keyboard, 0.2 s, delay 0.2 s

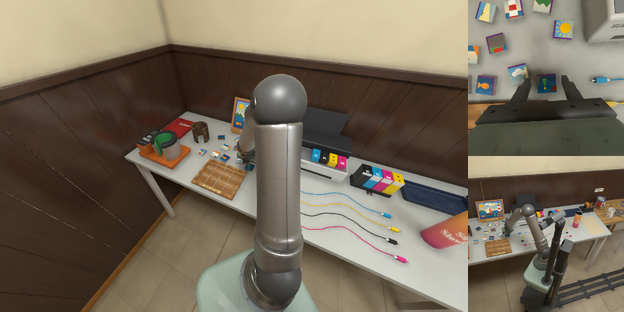R 90 625 580, 18 89 42, 91 0 -40, 63. Base. Head -21 45. Camera 678, 0 71 71, 100 0 0

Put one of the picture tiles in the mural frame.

> f9
